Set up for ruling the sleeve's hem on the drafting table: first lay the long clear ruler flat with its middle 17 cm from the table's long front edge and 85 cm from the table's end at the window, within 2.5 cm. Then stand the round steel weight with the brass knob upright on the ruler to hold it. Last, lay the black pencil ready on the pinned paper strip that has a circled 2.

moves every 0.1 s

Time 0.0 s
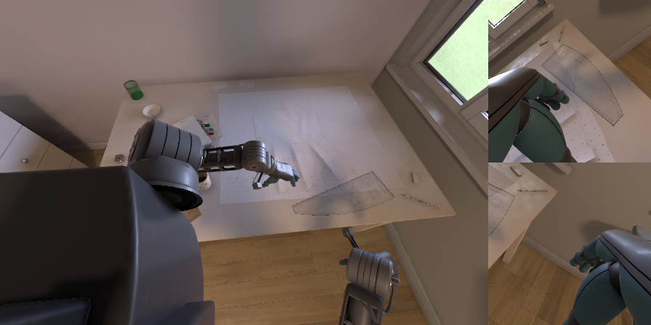C561 R590657255500600500600500506096t515488623i521606624m504606625r487607622e530627170 L534662321500600500400500494096t515512623i521394624m504394625r487393622e421630324 E586560

hold
B500500502
B500499508
B500498517
B500497527
B500496535
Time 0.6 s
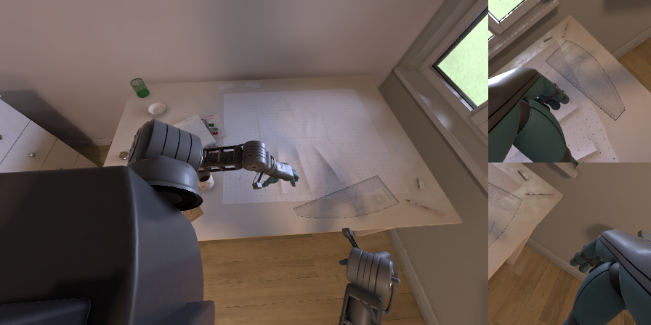C560 R588657256500600500600500508096t515488623i521606624m504606625r487607622e528626171 L531662322500600500400500492096t515512623i521394624m504394625r487393622e418629323 E586560

B500495543
B500495550
B500494558
B499493564
B498492569
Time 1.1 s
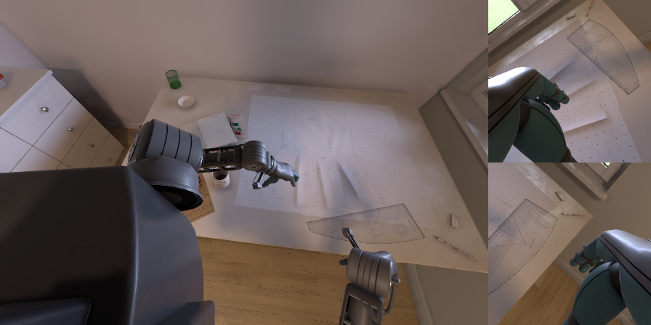C561 R588658250500600500600500506096t515488623i521606624m504606625r487607622e528628167 L532663317501600500400501494096t515512623i521394624m504394625r487393622e416631319 E586560

B498491574
B498490578
B497490582
B496490584
B495491585
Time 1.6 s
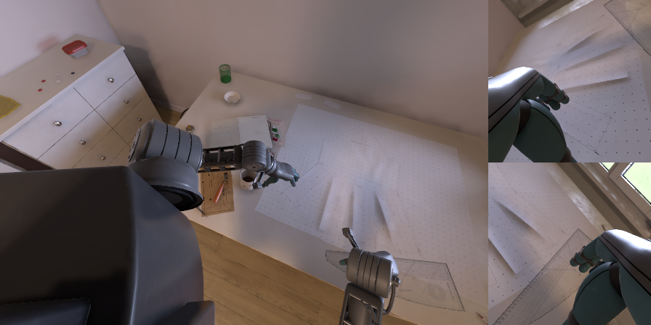C560 R592654257500600500599500511096t515488623i521606624m504606625r487607622e535624170 L533659322500600500401500489096t515512623i521394624m504394625r487393622e420627320 E586560

B495491585
B495491584
B494491583
B493492580
B493493577
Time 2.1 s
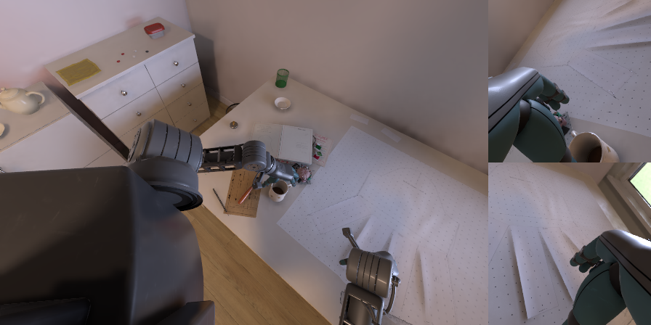C560 R590653252500600500600500508096t515488623i521606624m504606625r487607622e532623169 L534658318501600500400501492096t515512623i521394624m504394625r487393622e417626318 E586560

B494494573
B494495568
B494496562
B495496555
B496497548
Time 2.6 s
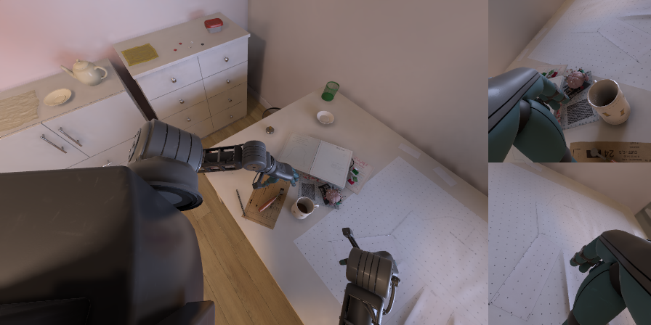C560 R587657257500600500600500510096t515488623i521606624m504606625r487607622e529627170 L529662322500600500400500490096t515512623i521394624m504394625r487393622e416630321 E586560

B496498540
B497499532
B498499523
B498499514
B499500506
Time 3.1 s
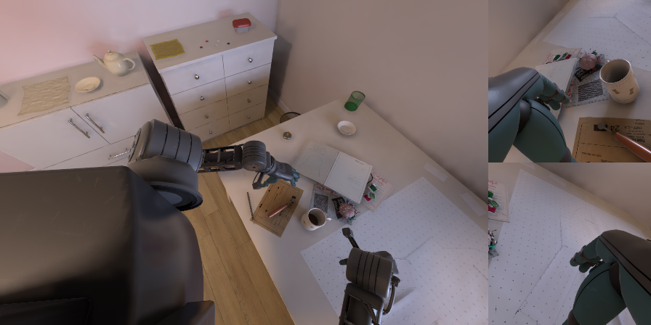C560 R592658254500600500600500508096t515488623i521606624m504606625r487607622e532628168 L534664319501600500400501492096t515512623i521394624m504394625r487393622e421631320 E586560

hold
hold
hold
hold
hold
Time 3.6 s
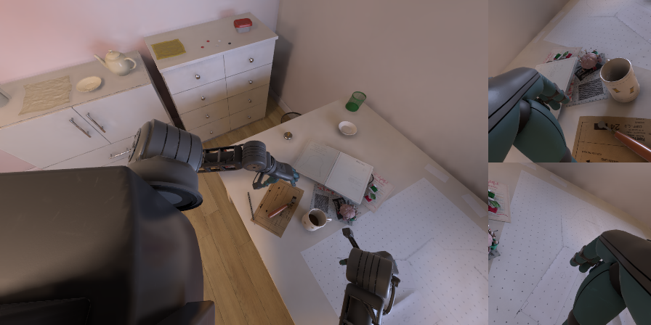C560 R589654252500600500600500508096t515488623i521606624m504606625r487607622e529624167 L532659318500600500400500492096t515512623i521394624m504394625r487393622e419627320 E586560

hold
E498500
E485501
E460502
E427504
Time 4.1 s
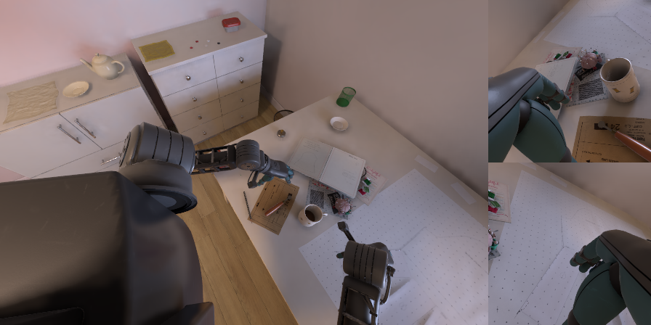C560 R590658258500600500599500513096t515488623i521606624m504606625r487607622e536628170 L530664321500600500401500487096t515512623i521394624m504394625r487393622e417631316 E581561

E394505
E368507
E351507
E344508
E349507
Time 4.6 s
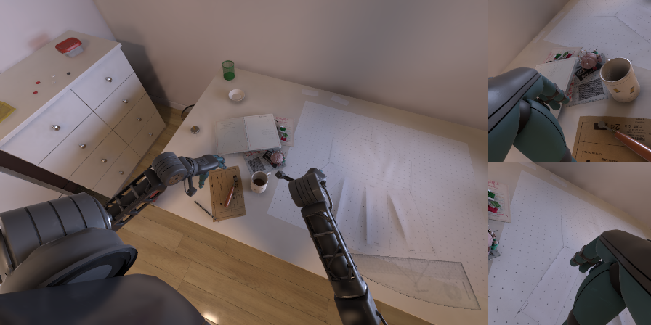C563 R553657307500600500571500570096t515488623i521606624m504606625r487607622e563626204 L468662321500600501429500430096t515512623i521394624m504394625r487393622e380629249 E540563

E365507
E391506
E425504
hold
hold
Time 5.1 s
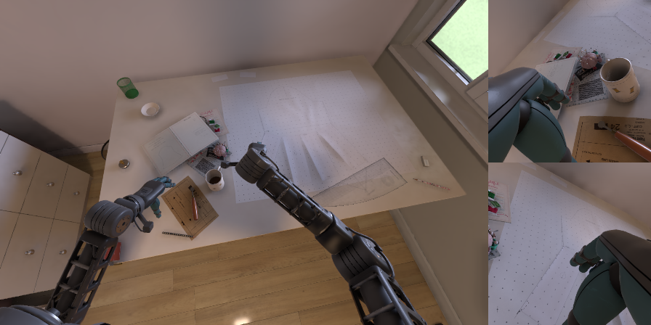C564 R511653330500600500522500598096t515488623i521606624m504606625r487607622e575623248 L431658295500600500478500402096t515512623i521394624m504394625r487393622e397626187 E513564

hold
hold
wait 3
Rt519498499i501509496m500514497r498515494
Ri502507497m500517495r497516493
Rt519499498i503507497m501517494r497516492
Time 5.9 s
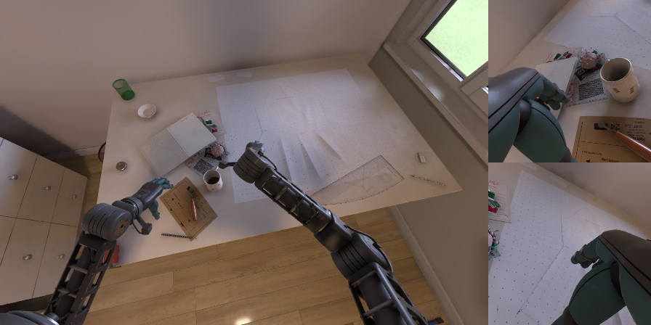C564 R509660324500600500520500598096t530486622i522610623m504618623r486619617e574630243 L430665288500600500480500402096t515512623i521394624m504394625r487393622e397633179 E512564

Rt518500497i502507497m501516492r498515490
Rt517500496i501507496m500516491r498515490
Rt516500495i501507496m500513492r499514489
Rt516501495i501507496m500509495r499510491
Rt513501495i501510493m500506496r499507493
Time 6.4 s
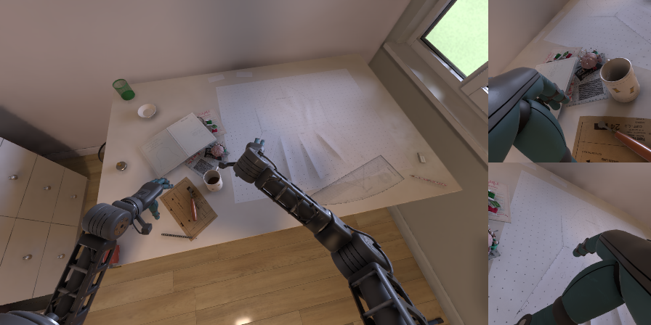C564 R509660324500600500520500598096t554486617i524619618m504640611r483640603e574630243 L430665288500600500480500402096t515512623i521394624m504394625r487393622e397633179 E512564

Rt512501495i501508494m500505497
Rt512502495i501508494m500505497
Rt511502494i501511491m500504497
Rt513503493i501510491m500504497
R502500500t513503492i501509492m500504497 L499500501t500495501i500505501m500506500r500506500
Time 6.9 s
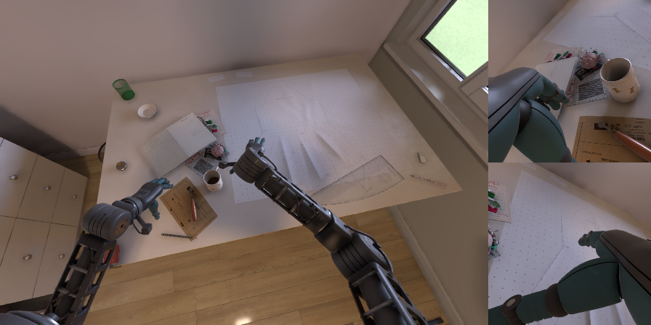C564 R509660324500600500520500598096t577489607i526636605m504649606r482645597e574630243 L430665288500600500480500402096t515512623i521394624m504394625r487393622e397633179 E512564

R512501497t512503492i501507492m500504497 L491501505500498500500t500489501i500512501m500512500r500512500
R525502494500499500500t513504490m500503498 L482503511500496500500t500487501i500514501m500512500r500512500
R539503492500498500500t513504489 L473505517500494500500t500495501i500501500m500501500r500506500
R549503490500498500500t513505488i500501499 L466507521500493500500t500482501i500508501m500504500r500505500
R553504488500498500500t512506487m500501499e544497475 L461507524500492500500t500494500i500503500m500502500
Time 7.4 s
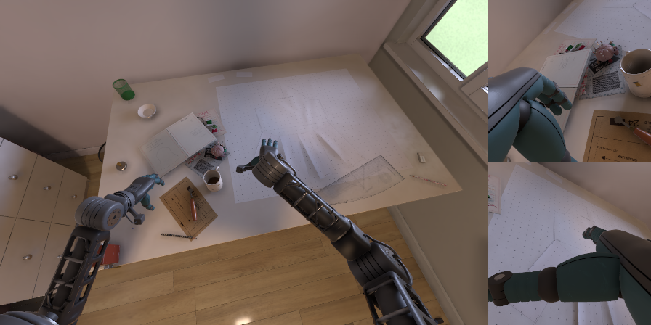C564 R521661322500600501518499598096t596495592i527643597m504654602r482645597e587631236 L421667293500600500486500401080t515500625i521405626m504404625r488406622e395634183 E512564

R554504488500497500500t511506486m500501498 L459507525500492500500t501481499i500512500m500508500
R554504489t510506486 L459506525500491500500t500506499i500499499m500503500
R554504489499498500500t508505487m500502497 L459507525500491501500
R554505488499498500500t507505488m500504495 L460507525500491501500
R554505488500498500500t507506486e537483469 L460507525500492501500i500498500
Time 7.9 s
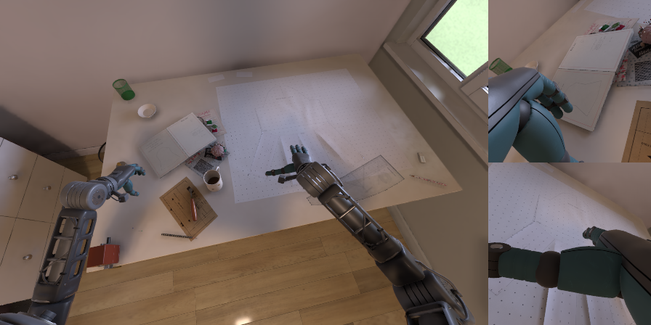C564 R552663315500600500513500599096t614505568i527643597m504654602r482645597e608627221 L397671307500600500503500400070t515495625i521411625m504410625r488409622e392636194 E512564

R554505488500498500500t506507487m500502497 L460507524500492500500
R554506489500497500500t504505491 L459507524500491500500t500501500
R553507489 L459507525501491501500
R553508489500498500500m500503497 L460507525501492501500
R554509488500498500500 L460507525500492501500
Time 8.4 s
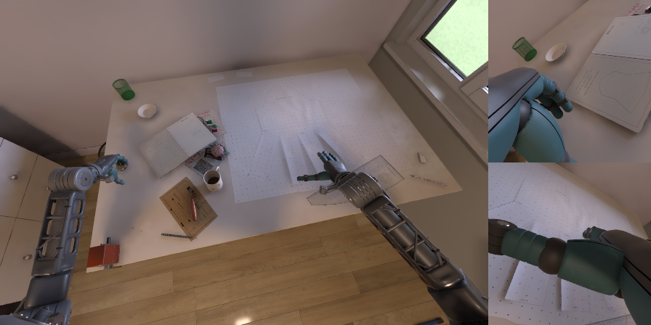C564 R577666310500600500510499600096t620512555i527643597m504653602r482645597e624616205 L378674319500600500517500401072t515496625i521410626m504410625r488409622e388636207 E512564

R554509488500498500500m500501498 L459506525500491500500
R553509489500498500500m500498502 L459506525500491500500
R553510489500497500500 L460507525500491501500
R553512488 L461507524500492501500
R553512488500498500500m500499501 L463506523500492501500
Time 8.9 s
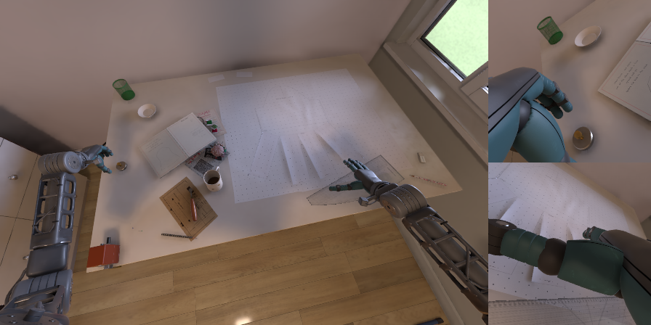C564 R605671304500600500505500600096t620512555i527643597m504654601r482645597e632603194 L356678332500600500532499405072t515497625i521410626m504410625r488409622e385634223 E512564

R552514488500498500500 L467505520501493500500
R552515489500498500500 L473504517501494500500
R552516489500498500500 L479504513500496501500
R551518489500498500500 L485503510500497501500
R549522489500498500500 L492501505
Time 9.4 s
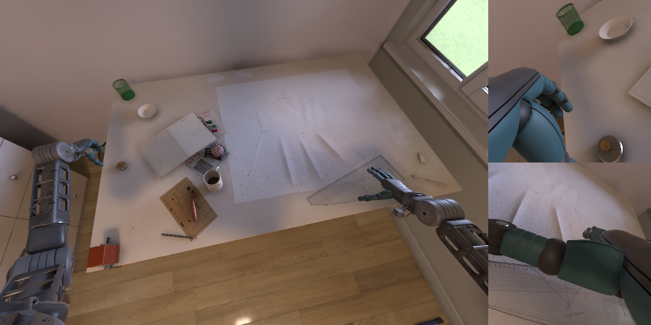C564 R633679298500600500501500600096t620512555i527643597m504653602r482645597e635598190 L342680341500600500542500409072t515497625i521410626m504410625r488409622e384630235 E512564

R544527490 L497500501
R532531492
R520532495e493516510
R510528498
R504520500
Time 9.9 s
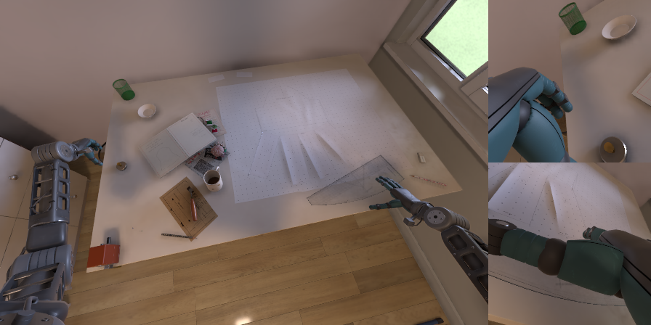C564 R650694294499600500499500600096t620512555i527643597m504653602r482645597e632605194 L340680341500600500543500410072t515497625i521410626m504410625r488409622e384629235 E512564

R500511500
hold
hold
hold
R500501500
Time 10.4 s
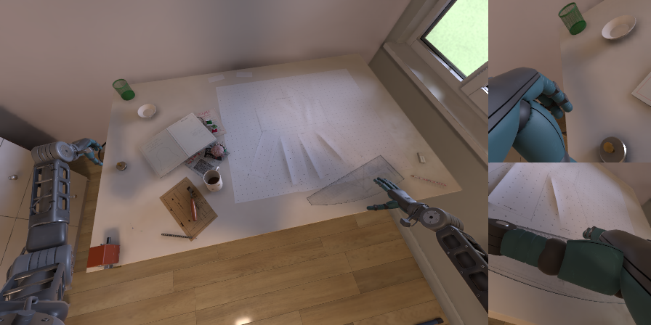C564 R651698294500600500499500600096t620512555i527643597m504653602r482645597e631607194 L340680341500600500543500410072t515497625i521410626m504410625r488409622e384629235 E512564

R500505500e500505500 L500505500e499505500
R500513500e500513500 L500513500e499513500
R500521500e500520500 L500521499e500520500
R500525500e499524501 L500525500e501522500
R500525500e499524501 L500526500e501522501
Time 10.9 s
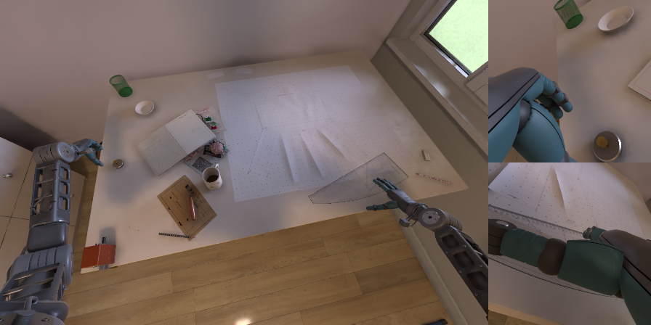C564 R647696297500600500500500600096t620512555i527643597m504653602r482645597e626603198 L336679346500600500542500409072t515497625i521410626m504410625r488409622e379626240 E512564

R499523500e499522500 L500523500e501522500
R500519500e501519499 L500518500e500521500
R500511500e502514498 L500511500e498517499
R500503500
hold
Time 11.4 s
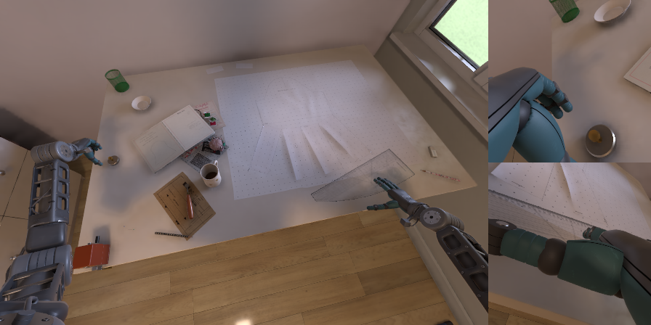C564 R649694298500600500500500600096t620512555i527643597m504653602r482645597e629604198 L339677346500600500542500409072t515497625i521410626m504410625r488409622e381627240 E512564

hold
hold
hold
R500508500
R500515500
R499516500
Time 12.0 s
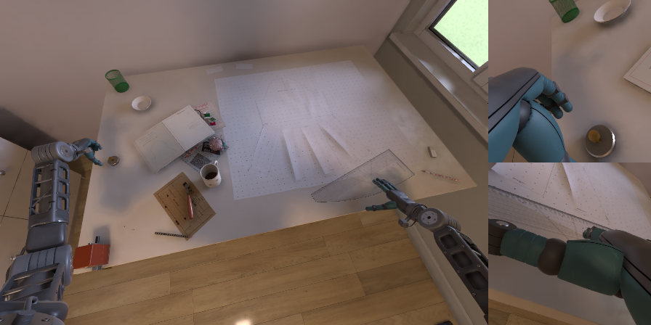C564 R649698298499600500500500600096t620512555i527643597m504653602r482645597e627606199 L339677346500600500542500409072t515497625i521410626m504410625r488409622e381627240 E512564

R499513500
R500507500
R500503500
hold
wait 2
R500502500
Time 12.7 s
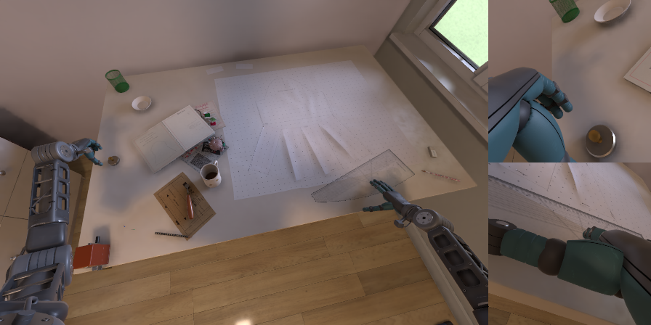C564 R649701298500600500500500600096t620512555i527643597m504653602r482645597e626608201 L339677346500600500542500409072t515497625i521410626m504410625r488409622e381627240 E512564

R500505500
R500506500
R500506500
R500506500
R500506500
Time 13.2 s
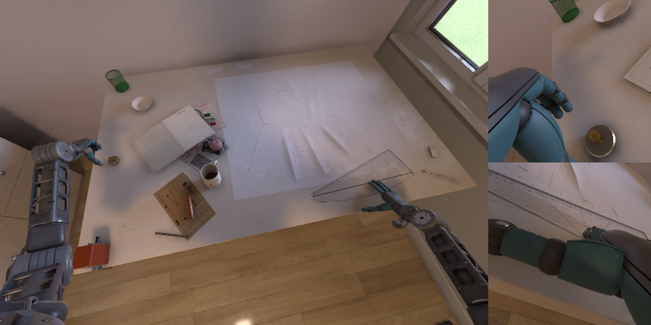C564 R649704298499600501500499600096t620512555i527643597m504654602r482645597e625610202 L339677346500600500542500409072t515497625i521410626m504410625r488409622e381627240 E512564

R500507499
R499508499m500498503
R499508499m499496506 L500500500
R500500500500500500500m498492509
R499499499498500500500i499499501m498489513r501498501
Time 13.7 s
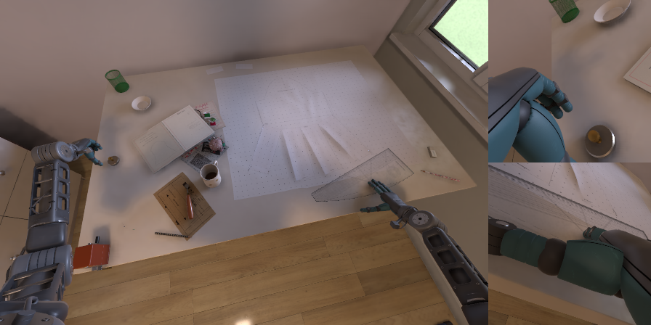C564 R649705299500600503500497600096t620512555i527644597m504655600r482646597e624612201 L339678347500600500542500409072t515497625i521410626m504410625r488409622e381627240 E512564

Rm498491509
R499502498m499494506r501500500
Ri500500499m500503495r500501500
Rm501506493r499501500
Rm501505493
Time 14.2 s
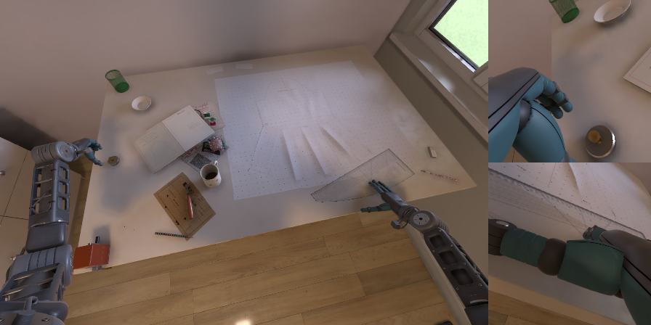C564 R649704299500600503500497600096t620512555i526643597m504654602r483645597e624611201 L339677347500600500542500409072t515497625i521410626m504410625r488409622e381627240 E512564

R499502499m502505493
R498502496498500500500m503505493
R496503491m503505493
R494503483i501500501m500499501r501500499
R492502476i501497505m498496506r501502497
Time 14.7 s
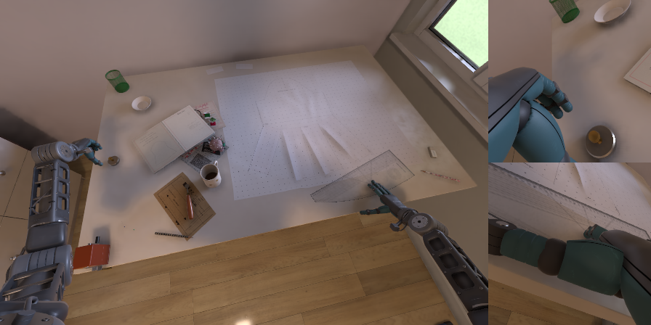C564 R647705295500600501500499600096t620512555i526644595m506660594r482646596e625610199 L339677347500600500542500409072t515497625i521410626m504410625r488409622e381627240 E512564

R489503473i501495506
R486504473i501495506m497499501r500499501
R482504474i501495506m497500500r500497503
R480504475i501495505m497501498
R478505476i502497503m498503495
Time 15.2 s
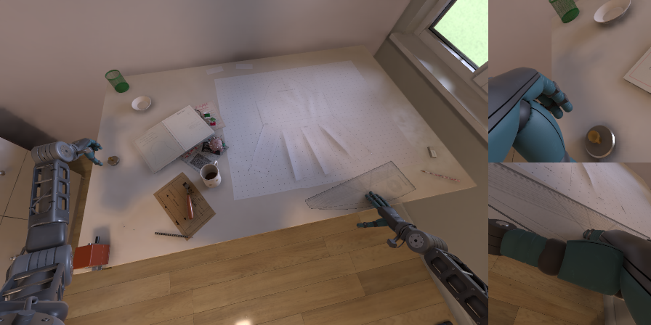C564 R640706283500600502500498600096t620512555i526643598m503658597r483645596e629602189 L339677347500600500542500409072t515497625i521410626m504410625r488409622e381627240 E512564

R477505477i503504494m499504494r500500501
R475505478i504505494m501505493
R473504480i505504494m502500500r500499502
R473503482i504504494m502496506r499496505
R474503484i501502496m501495506r500493507
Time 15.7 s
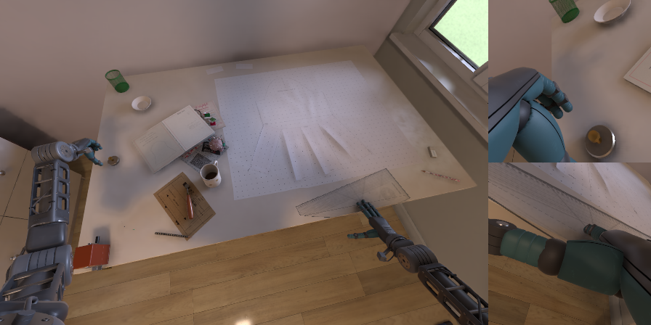C564 R629706273500600502500498600096t620512555i531648590m503660594r482647595e630599181 L339677347500600500542500409072t515497625i521410626m504410625r488409622e381627240 E512564

R476504485i497497504m502496506r500494506
R479505485i496495507m503497504r501494506
R483505487m504499501r502493508
R487505490i499498503m505500500r503492509
R491505493i499497503m506502496r504492509
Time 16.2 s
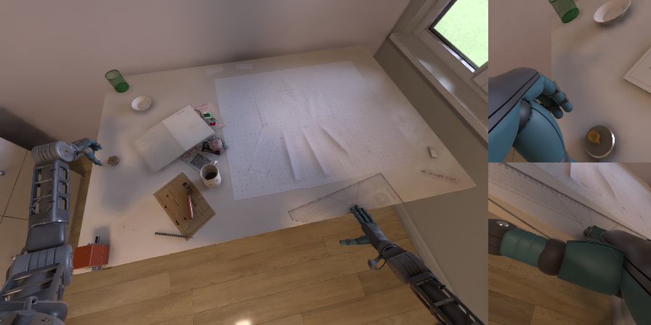C564 R621706268501600503500497600096t620512555i527645595m504658597r482645597e627601173 L339678347500600500542500409072t515497625i521410626m504410625r488409622e381627240 E512564

Ri498496504m506503494r504492509
Ri498495505m504504494
Ri498494506m499505493r504491509
R497505495496499501500i498494506m496501499r504494506
R497504496i498495506m496495507r504496504
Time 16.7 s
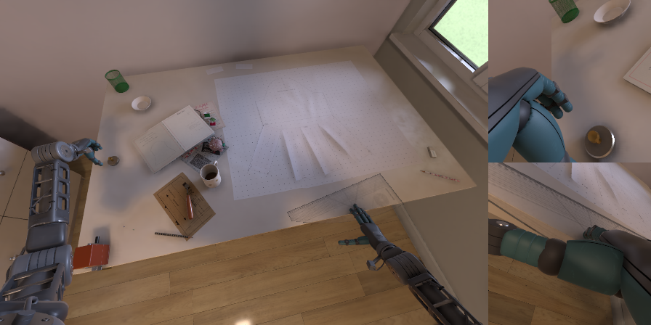C564 R620706268501600504500496600096t620512555i527643597m508662590r482644598e627601173 L339678347500600500542500409072t515497625i521410626m504410625r488409622e381627240 E512564

R498502497m497492511r505497503
R498500498r505497503
R498498499i499496504m499494507r504498502
R499496499i500498502m499491509r503499500
R499493499i501500500m499490511r500501499
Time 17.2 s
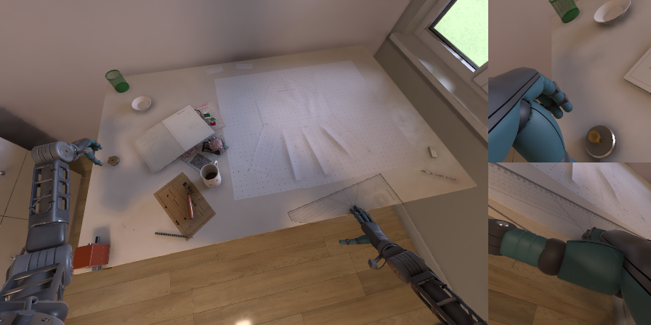C564 R620704268500600502500498600096t620512555i526640600m504654601r486643600e628599174 L339677347500600500542500409072t515497625i521410626m504410625r488409622e381627240 E512564

R500486499i502502498m499490510r497502497
R500478499i501503497m500494507r496502498
R500474500m501502499
R500475501m501507493
R500484501m501506493
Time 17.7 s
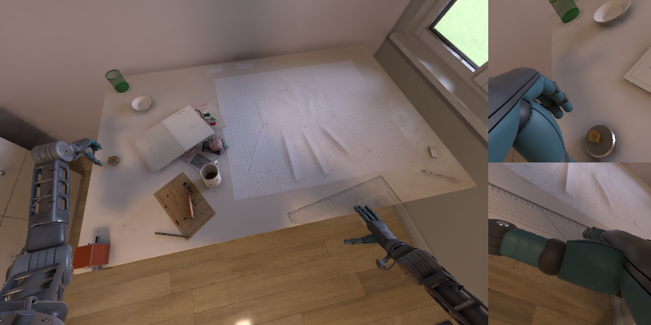C564 R620694268500600500500500600096t620512555i527643597m504649607r482645597e632589175 L339677347500600500542500409072t515497625i521410626m504410625r488409622e381627240 E512564

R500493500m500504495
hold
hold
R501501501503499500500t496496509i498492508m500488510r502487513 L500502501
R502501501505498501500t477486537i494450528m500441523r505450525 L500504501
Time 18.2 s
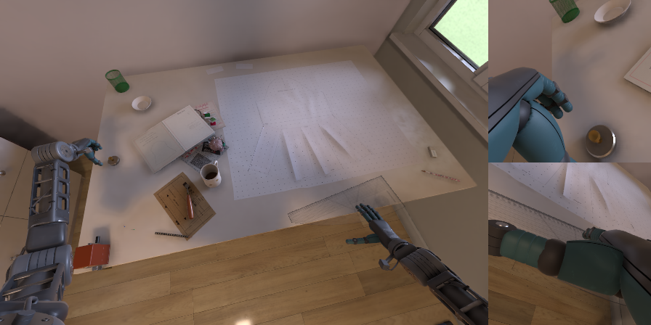C564 R620692268500600501499499600096t619512557i527641600m504650605r483642601e632587175 L339678347500600500542500409072t515497625i521410626m504410625r488409622e381627240 E512564

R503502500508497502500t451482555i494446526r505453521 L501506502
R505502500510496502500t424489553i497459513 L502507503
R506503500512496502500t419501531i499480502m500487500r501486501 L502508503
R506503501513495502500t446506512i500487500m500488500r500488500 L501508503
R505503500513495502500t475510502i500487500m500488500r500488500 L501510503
